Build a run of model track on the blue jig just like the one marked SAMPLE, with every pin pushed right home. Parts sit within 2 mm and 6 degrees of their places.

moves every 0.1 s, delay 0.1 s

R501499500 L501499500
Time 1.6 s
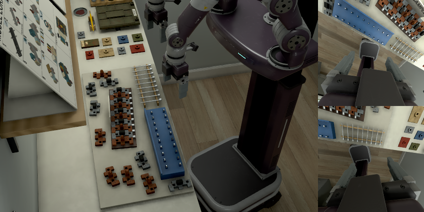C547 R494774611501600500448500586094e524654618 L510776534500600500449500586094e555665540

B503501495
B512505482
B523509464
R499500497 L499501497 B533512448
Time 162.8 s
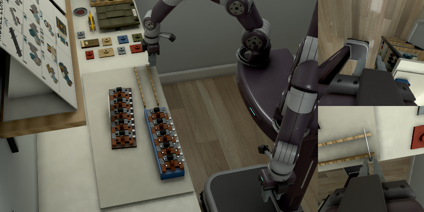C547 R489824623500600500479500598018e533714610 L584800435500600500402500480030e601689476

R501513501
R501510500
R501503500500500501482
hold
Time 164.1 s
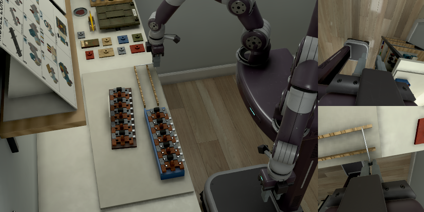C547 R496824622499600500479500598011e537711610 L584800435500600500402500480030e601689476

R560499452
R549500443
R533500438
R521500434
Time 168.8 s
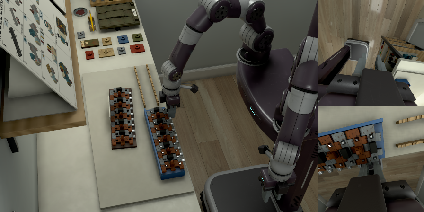C547 R509824547500600501480500598018e543710566 L584800435500600500402500480030e601689476

R501498501
R505491501
R511481503
R520464505
R527451506500500500532
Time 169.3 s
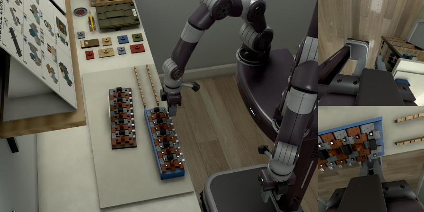C547 R510821547500600500480500598018e546707567 L584800435500600500402500480030e601689476

R527451506
R523461506500500499500
R513477504
R506490502
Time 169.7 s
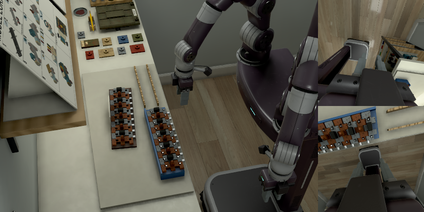C547 R520802549499600500480500598050e561694574 L585800435500600500402500480030e601689476

hold
hold
hold
hold
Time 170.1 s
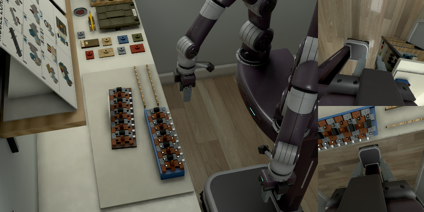C547 R522800549500600500480500598050e563692575 L584800435500600500402500480030e601689476

hold
hold
hold
hold
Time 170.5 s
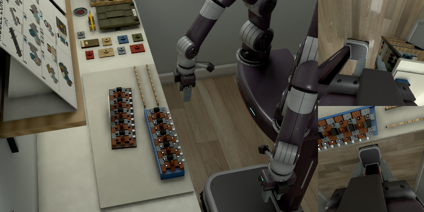C547 R522800549500600500480500598050e563692575 L584800435500600500402500480030e601689476

hold
hold
hold
hold
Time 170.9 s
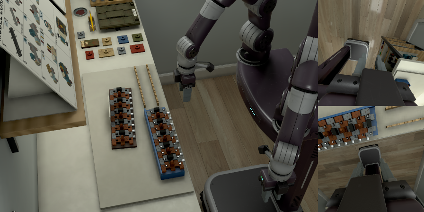C547 R522800549500600500480500598050e563692575 L584800435500600500402500480030e601689476

done
